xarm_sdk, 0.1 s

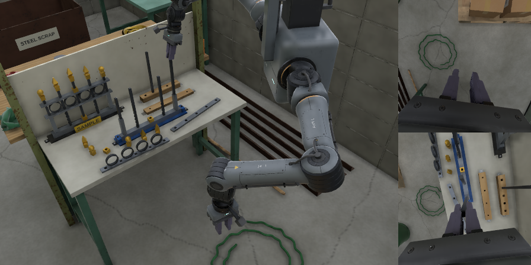R 486 -400 363, 23 13 -96, 54 -84 1, 12. L 331 474 175, 0 0 -100, 92 38 0, 26. Base. Camera 411 1201 1260, -2 -75 -66, -100 7 -5
right.set_servo_cartesian([486.2, -400.0, 363.2, 179.6, -15.2, 32.6])
right.set_gripper_position(105)
left.set_servo_cartesian([331.1, 473.7, 175.0, -179.8, 0.2, 112.6])
left.set_gripper_position(239)
base.move(0.0, 0.0, 0.0)

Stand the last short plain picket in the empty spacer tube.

right.set_servo_cartesian([485.4, -400.4, 335.1, 179.6, -15.1, 32.5])
right.set_gripper_position(0)
left.set_servo_cartesian([331.3, 473.8, 175.0, -179.9, 0.1, 112.5])
